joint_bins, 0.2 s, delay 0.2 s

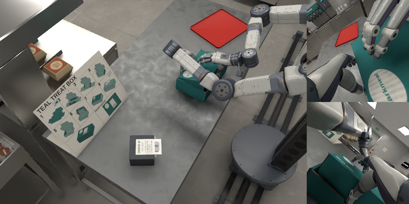R joints 68 2 -97 105 3 -92 92, 494 148 963, 43 9 -90, 88 18 44, 96, tips 13 -21 118, 21 106 124, 4 107 125, -13 107 122, -28 104 102. L joints 56 17 -34 53 74 -94 -69, 620 141 905, -14 1 -99, 0 100 1, 88, tips 15 5 125, 21 -98 125, 4 -98 125, -12 -98 122, -28 -98 105. Torso joints 738. Base. Camera 226 1114 2010, 31 -49 -81, -85 -53 0

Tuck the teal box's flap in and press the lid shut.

128 128 128 128 128 128 128 255 129 128 127 128 128 128 128 128 128 128 128 128 128 128 128 128 128 128 128 128 128 128 234 128 128 128 128 128 128 128 128 128 128 128 128 128 128 128 128 128 128 128
